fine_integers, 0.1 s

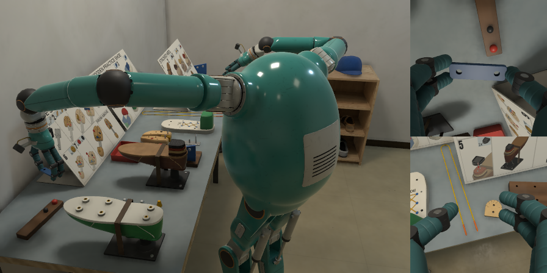R 522 -262 220, 67 38 -64, 49 -87 0, 47, tips 0 -33 145, 12 32 147, -12 32 146. L 294 688 171, -1 -1 -100, 96 28 -1, 61, tips 0 39 146, 12 -38 146, -12 -39 146. Base. Camera -790 937 834, 68 -55 -48, -63 -78 0
52229,-26200,22009,-25726,-6807,-12162,4730,0,-3269,14537,1151,3166,14665,-1151,3176,14617,29354,68765,17144,18885,25051,-227,6054,0,3912,14553,1152,-3850,14639,-1152,-3854,14643,0,0,0

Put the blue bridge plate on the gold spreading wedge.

52218,-26200,22044,-25725,-6809,-12167,4745,0,-3288,14539,1151,3251,14659,-1152,3158,14618,30948,63564,17955,20030,24064,-373,4559,0,3202,14478,1151,-3288,14584,-1151,-3283,14588,5,8,0
